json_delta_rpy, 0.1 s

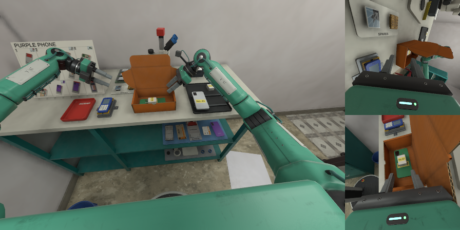R 652 -45 106, -1 74 -68, 100 -3 -4, 47. L 720 280 126, -1 -82 -57, -8 -57 82, 47. Base. Camera 135 -7 464, 67 -7 -74, -10 -99 0

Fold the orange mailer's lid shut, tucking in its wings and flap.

{"right": {"position": {"x": 1.3, "y": -23.0, "z": 5.7}, "rotation": {"roll": 1.4, "pitch": 2.0, "yaw": -1.5}}, "left": {"position": {"x": 0.0, "y": -0.3, "z": 0.1}}}
